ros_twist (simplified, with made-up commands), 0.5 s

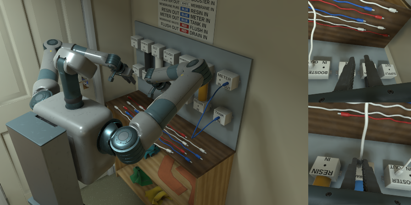R 716 -42 231, 60 -20 -77, 32 95 0, 15. L 683 262 278, 64 7 -77, -12 99 0, 25. Base. Camera -459 -746 1042, 69 50 -52, 58 -81 -2

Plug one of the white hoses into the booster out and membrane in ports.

right_twist: {linear: {x: 0.035, y: 0.003, z: -0.015}, angular: {x: 0.00, y: 0.00, z: 0.00}}
right_gripper: {position: 0.000}
left_twist: {linear: {x: -0.015, y: 0.023, z: 0.001}, angular: {x: 0.01, y: 0.01, z: 0.07}}
left_gripper: {position: 0.025}
cmd_vel: {linear: {x: 0.000, y: 0.000}, angular: {z: 0.000}}
